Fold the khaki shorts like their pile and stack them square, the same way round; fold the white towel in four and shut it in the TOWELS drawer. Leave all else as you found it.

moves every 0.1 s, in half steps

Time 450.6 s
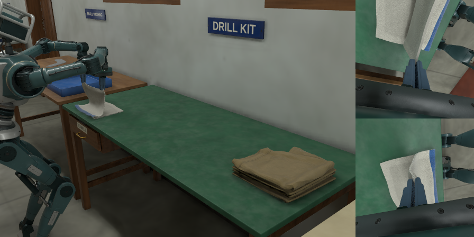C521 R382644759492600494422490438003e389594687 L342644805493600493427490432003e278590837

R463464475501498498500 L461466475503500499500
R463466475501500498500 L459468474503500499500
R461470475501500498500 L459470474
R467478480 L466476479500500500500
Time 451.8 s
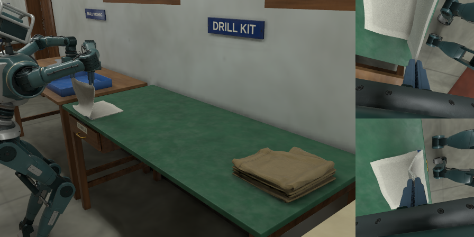C521 R370635751495600495422493437003e389588681 L330635797495600495427493432003e271585838

R514516508 L513516510498498504500
R522528514496500505500 L522526514496498505500
R529534519495500507500 L528534516493500506500
R530536521495498507500 L531538520493500506500
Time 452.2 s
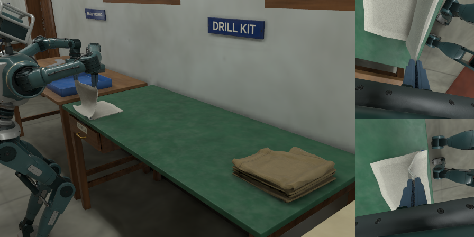C521 R375640754491599492423488437003e390592684 L335640799491599492428488432003e274589838

R531536520495498507500 L530536521495500507500
R531536520495500507500 L531536520495500507500e527516494
R531538520495500507500 L531536520493500506500e525514493
R528538521495500507500 L531536520493500506500
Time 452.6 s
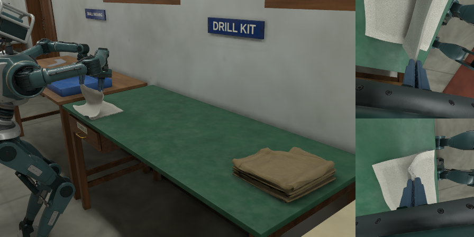C521 R381648759486598488424482437003e389597690 L341648804486598487429481432003e280593837

R530536521495500507500 L531536520493500506500
R531534520493500506500 L531536520493500506500
R531534520492500508500 L529536519495500507500
R530536521494500508500 L529536519495500507500
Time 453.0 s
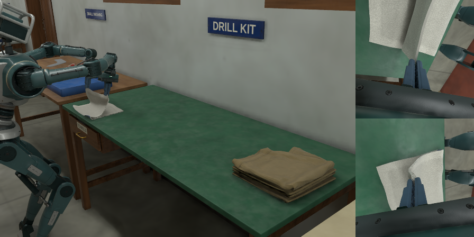C521 R388656763480597483426474438003e387602698 L348656808481597482430474434003e287598835

R530536521495500507500 L531534520493500506500
R530536521496500505500 L531536520493500506500
R529536519496500505500 L529536519495500507500
R524530515496500505500 L524528515496500505500
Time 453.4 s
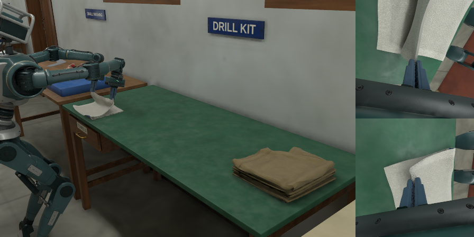C521 R394663767476595481427469439003e383607708 L354663812477595478431468435003e294604831

R517520512497500503500 L518520510
R508508508 L508510506
L503502503500500500500
L500500500
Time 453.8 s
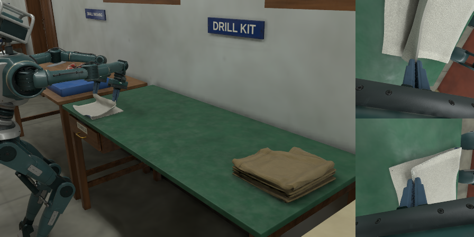C521 R397666769474594479427466440003e380609713 L357667815475594477432466435003e297606829

hold
hold
hold
hold
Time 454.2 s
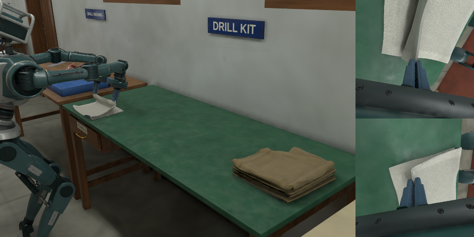C521 R397666769474594479427467440003e380609713 L357667814475594477432466435003e297606829

R502504501 L504502502
R506508502 L507506505503500499500
R508514506502500496500 L510512507503500497500
R512516507504500495500 L512516507504500495500
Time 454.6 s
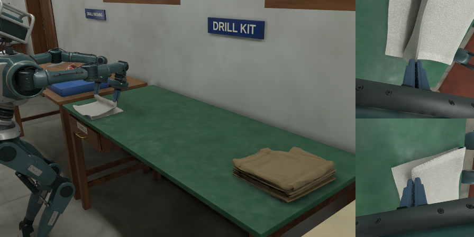C521 R398668770475595479427468440003e379609714 L358668815476595478431468435003e298606828

R514518508504500495500 L514518508504500495500
R512516507503500497500 L514518508503500497500e509500493
R508514506502500496500 L510514507503500497500
R507510503502500496500 L508508506
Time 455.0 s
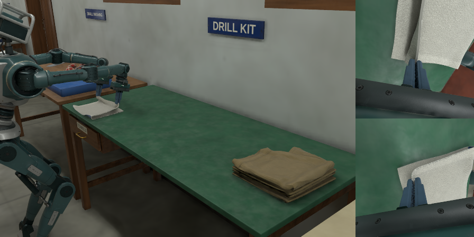C521 R400671772478596482426471439003e379611715 L361672817479596481430471434003e299607827

L503504503501500498500
R502502501
L500500500
hold
hold
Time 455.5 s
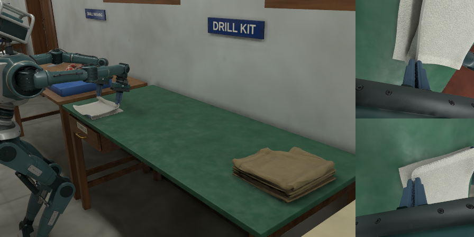C521 R401672772479596482426472439003e378611715 L361672817480596481430472434003e299607827

hold
R500500500500500500510 L500500500500500500510
hold
hold
hold
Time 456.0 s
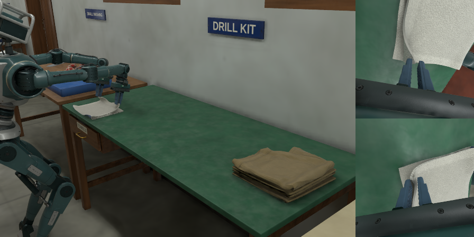C521 R401672772479596482426472439013e378611715 L361672817480596481430472434013e299607827

hold
hold
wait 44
R500500500500500500503 L500500500500500500503
hold
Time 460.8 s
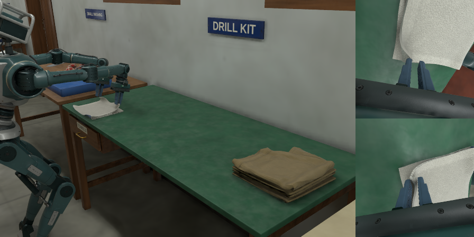C521 R401672772479596482426472439014e378611715 L361672817480596481430472434014e299607827

R500500500500500500497
hold
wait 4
R500500500500500500504
R503498503503502499500 L503500503501500498500
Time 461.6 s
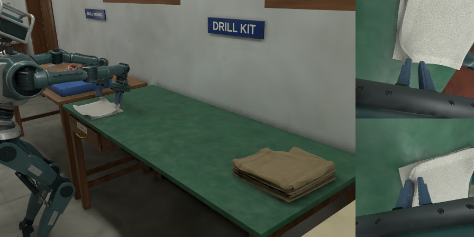C521 R401672772479596482426472439013e378611715 L361672817480596481430472434016e299607827

R508498508504502495509 L508500506504502495506
R515496511506500492500 L515496511508502492500
R519492512508500491513 L517492512508500491505
R519486512509500489500 L519488512509500489500
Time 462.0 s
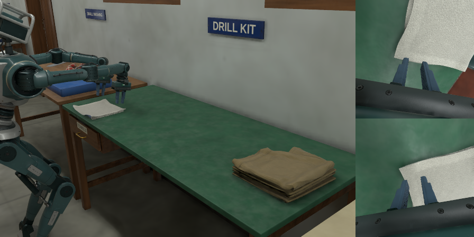C521 R404671774484598488424480438026e379610715 L364671820485598486428480433027e299606827

R517482512509500489504 L517482512509500489504
R513478510509500489500 L515476511509500489500
R510472507508500491503 L509472508508500491503
R507464503508500491500 L507464505508500491500
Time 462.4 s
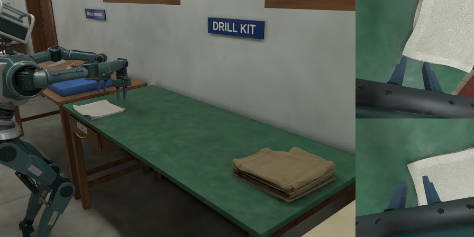C521 R407665776492600494423490437033e381607711 L367666822493600493427490432034e298603828

R504462502508500492500 L504460502508500492500
R502466501505502493500 L500466500507500494500
R499476502502500494500 L500476500504500495500
R499488502
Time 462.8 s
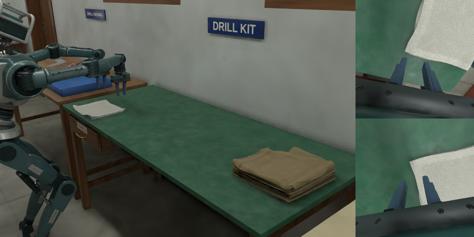C521 R407659777497600497422496437033e383602707 L367660822497600497427496432034e295599829

R500496500
L500500500
hold
hold
B495498501
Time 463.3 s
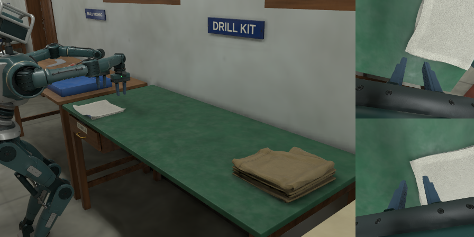C521 R407659776497600498422496437033e383602707 L367659822498600497427496432034e295599829

B486494502
B475490503
B465486504
B456483506
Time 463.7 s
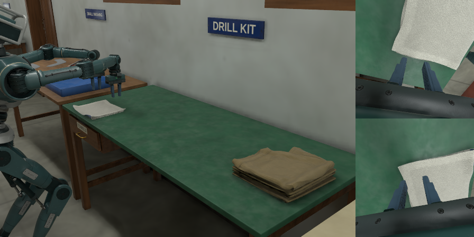C521 R401659769497600497423496436033e377602699 L361659814497600497427496431034e288599821

B450480507
B445478508
B441476508
B439476508
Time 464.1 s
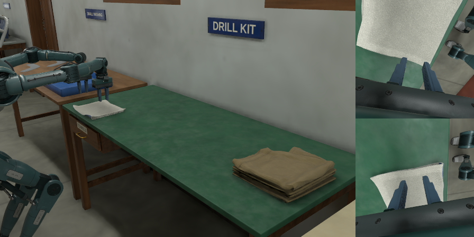C521 R385659751497600497424496435033e363602681 L344659795498600497429496430034e272599800

B439476508
B441476508
B445478508
B450480507
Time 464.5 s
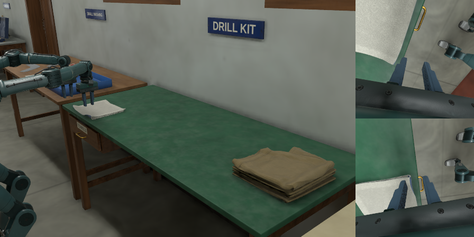C521 R368658730497600497426496433033e349602660 L326659773498600497431497428034e254599777

L501502503 B457483506
B466486504
B475490503
B484494502
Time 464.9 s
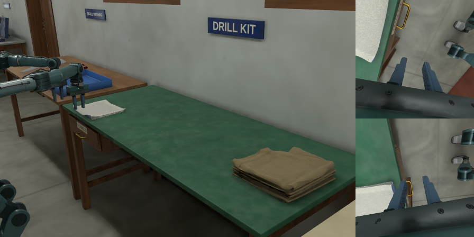C521 R358658717498600497427496432033e340602646 L315659759498600497432497427034e243599762

hold
hold
hold
hold
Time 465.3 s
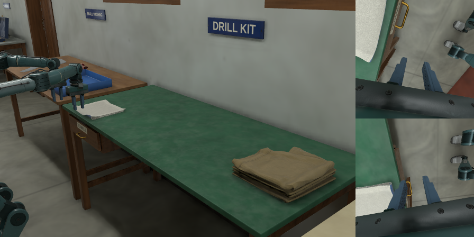C521 R358659717497600497427496432033e339602645 L315659759498600497432496427034e242599761

hold
hold
hold
L503510497504502495500
L507522494509502489500
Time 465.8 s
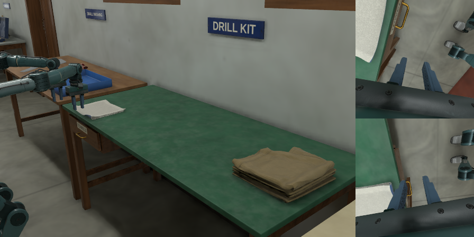C521 R357659716497600497427496432033e339602645 L315660758499600498431498427034e242599761

L510538491516504483500
L515546489520506478500
L517548486521506476500
L517548486521506476500
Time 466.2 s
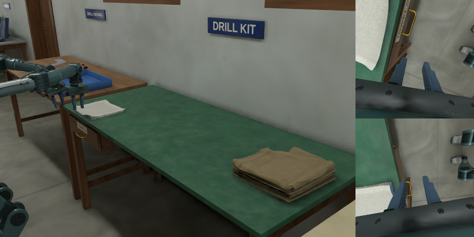C521 R357659716497600497427496432033e339602645 L318669756514598512430518431034e239602763

L517548486521506476500
L517548486521506476497
L515546485521506476500e505514498
L515544485521508476500
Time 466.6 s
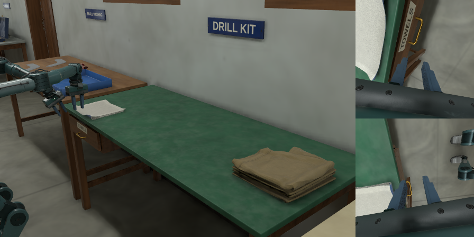C521 R357659716497600497427496432033e339602645 L322679753532591526432541439031e239605763

L517546486522508474500
L517546486522506474500
L517546490520502474500
L517546496520502474497
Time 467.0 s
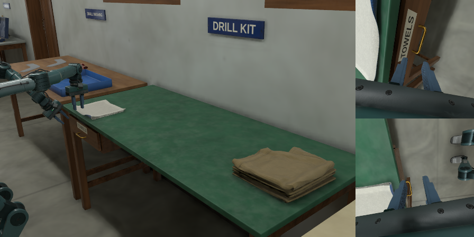C521 R357659716497600497427496432033e339602645 L325688750547580536438560449031e241613762

L518546499522502474497
L518544499522500474500
L518544494520500474500
L517544496520500474500
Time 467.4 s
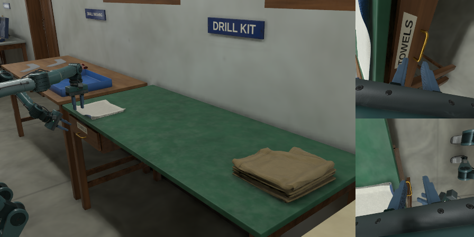C521 R357659716497600497427496432033e339602645 L329700749563561549453579461028e243626758

L515544496522502474500e513558469
L515542496522502474500e516556463
L513532495518500479500
L509524495511500485500
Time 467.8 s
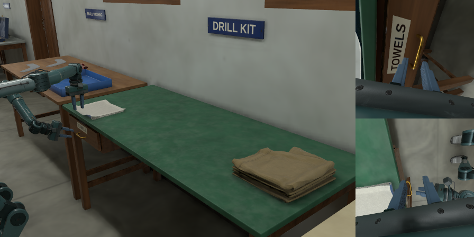C521 R357659716497600497427496432033e339602645 L332709748572541556467591475028e246639750

hold
hold
L500500500502500501500
hold
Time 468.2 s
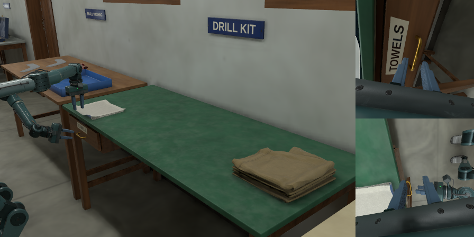C521 R357659716497600497427496432033e339602645 L333710748573538557470593477028e247641748

hold
L506504507
L512510514
L519516521498502499500
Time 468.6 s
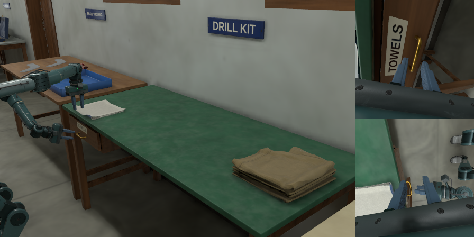C521 R357659716497600497427496432033e339602645 L334711749573538557470593477028e247642748

L526518526
L530518526
L530518521
L524514519
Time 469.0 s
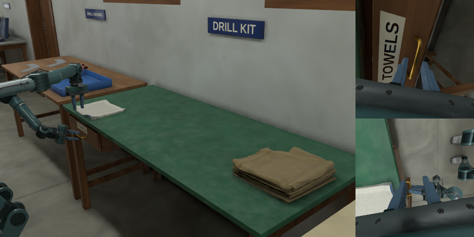C521 R357659716497600497427496432033e339602645 L339715754574538556470593477028e249644744

L518508514
L510504507
hold
hold
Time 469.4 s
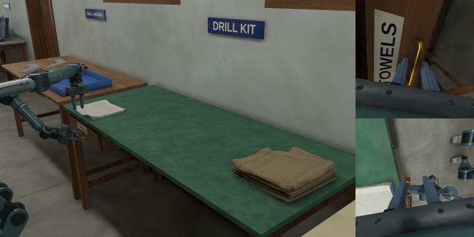C521 R357659716497600497427496432033e339602645 L343717757574538556470593477028e250645742

hold
L499500502500500500486
hold
hold
hold
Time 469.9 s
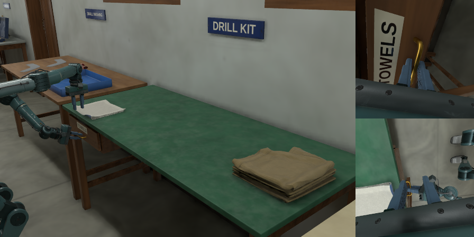C521 R357659716497600497427496432033e339602645 L343717757574538556470593477014e250645742

L500500500500500500486
hold
hold
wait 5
L495500496
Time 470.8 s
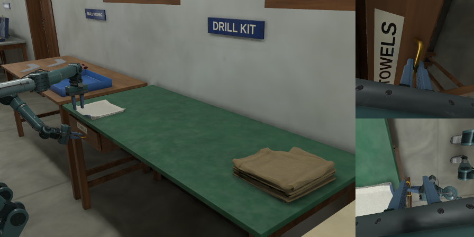C521 R357659716497600497427496432033e339602645 L343717757574538556470593477009e250645742

L489500491
L477500482
L465500474
L459500469
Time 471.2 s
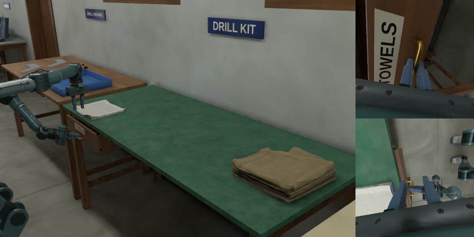C521 R358659716497600497427496432033e339602645 L339717754574538556470593477009e249645744

L458500467
L458500467
L459500469
L459500469
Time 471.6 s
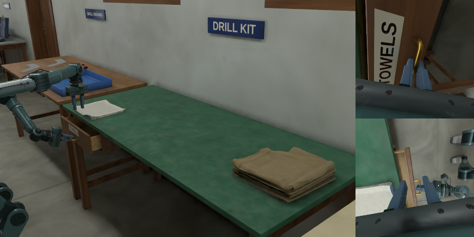C521 R358659716497600497427496432033e339602645 L332717749574538556470593477009e245646747

L457500469
L458500467
L458502467
L458502467
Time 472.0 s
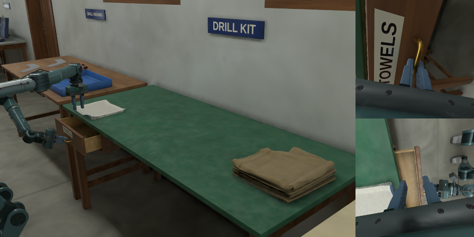C521 R358659716497600497427496432033e339602645 L325717743574538556470593477009e241647748

L458502467
L458502467
L456502466
L456502466
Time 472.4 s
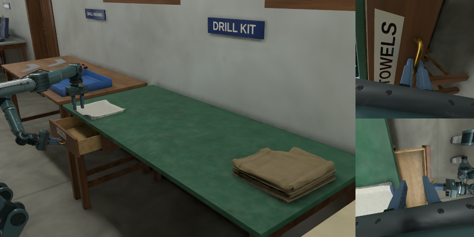C521 R358659716497600497427496432033e339602645 L316717737574537556470593477009e238649749

L456502466
L461502470
L467502475
L476502481
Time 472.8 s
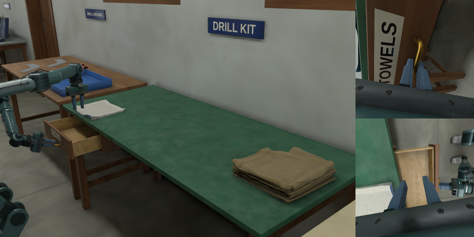C521 R358659716497600497427496432033e339602645 L310717732574537556470593477009e235651749

hold
hold
hold
L489502491
L486502487
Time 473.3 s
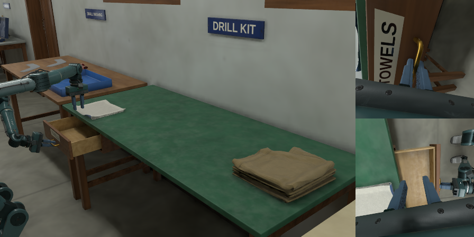C521 R358659716497600497427496432033e339602645 L310717732574537556470593477009e235651749

L482502486
L482502486
L482502486
L481502483
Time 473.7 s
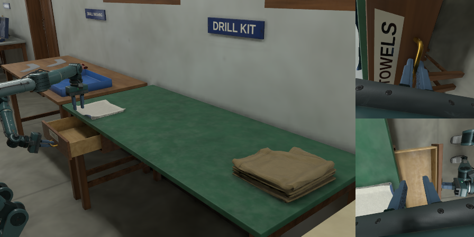C521 R358659716497600497427496432033e339602645 L308717730574537556470593477009e234652749

L481502483
L481502483
L483502484
L483502484
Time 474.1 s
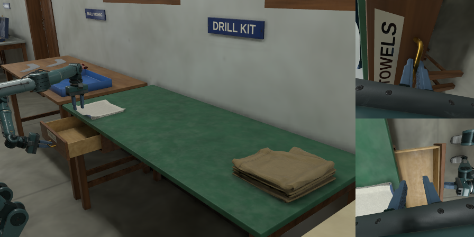C521 R358659716497600497427496432033e339602645 L306717729574537556470593477009e234653749

L481502483
L481502483
L483502484
L483502484
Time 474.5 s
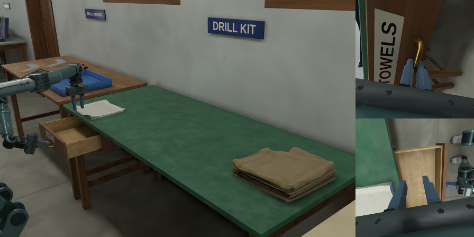C521 R358659716497600497427496432033e339602645 L304717727574537556470593477009e233653749

L481502483
L481502483
L483502484
L483502484
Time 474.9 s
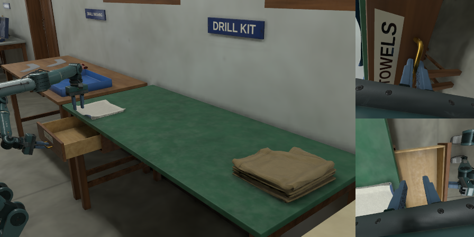C521 R358659716497600497427496432033e339602645 L302717726574537556470593477009e232654749

L481502483
L481502483
L483502484
L483502484
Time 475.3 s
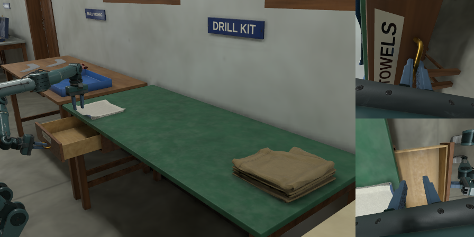C521 R358659716497600497427496432033e339602645 L300717725574537556470593477009e231655748

L481502483
L481502483
L481502483
L481502483
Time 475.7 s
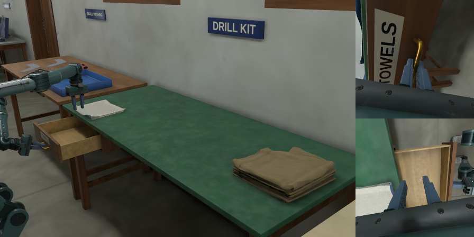C521 R358659716497600497427496432033e339602645 L298717723574537556470593477009e231656748

L481502483
L483502484
L483502484
L483502484
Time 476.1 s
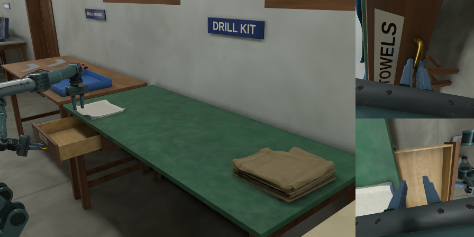C521 R358659716497600497427496432033e339602645 L296717721574537556470593477009e230656748

L481502483
L481502483
L481502483
L481502483
